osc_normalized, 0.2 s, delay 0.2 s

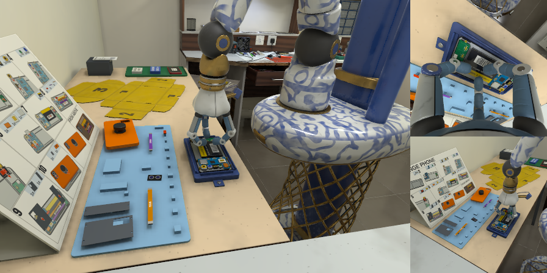R 383 40 37, -1 -3 -100, 18 98 -3, 23, tips 0 -23 133, 15 9 133, -15 9 133. Base. Camera 616 563 360, -35 -81 -47, -93 37 5

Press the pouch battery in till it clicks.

[0.003, 0.014, 0.006, 0.010, -0.009, 0.001, 0.91, 0.000, 0.017, 0.001, -0.018, -0.012, 0.001, 0.015, -0.010, 0.001, 0.000, 0.000, 0.000]
